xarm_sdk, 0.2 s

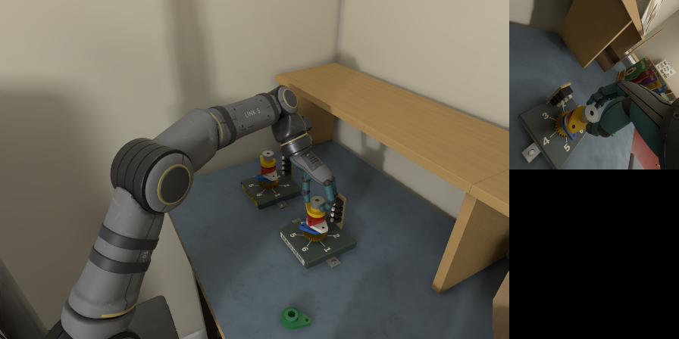R 520 121 121, 0 0 -100, 24 -97 0, 25, tips 2 21 103, 22 58 105, 5 59 105. Base. Camera 166 -340 584, 35 76 -55, 89 -44 -4
arm.set_servo_cartesian([520.3, 120.6, 120.7, 179.9, 0.0, 13.9])
arm.set_gripper_position(264)
arm.move_thumb(1.5, 21.0, 102.9)
arm.move_index(21.6, 58.0, 105.4)
arm.move_middle(4.8, 59.5, 105.4)
base.move(0.0, 0.0, 0.0)

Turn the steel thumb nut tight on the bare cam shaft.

arm.set_servo_cartesian([520.2, 120.5, 127.4, 179.9, 0.0, 13.8])
arm.set_gripper_position(479)
arm.move_thumb(9.7, 10.3, 103.9)
arm.move_index(21.1, 67.6, 105.4)
arm.move_middle(4.9, 69.2, 105.4)
base.move(-0.2, 0.0, 0.0)
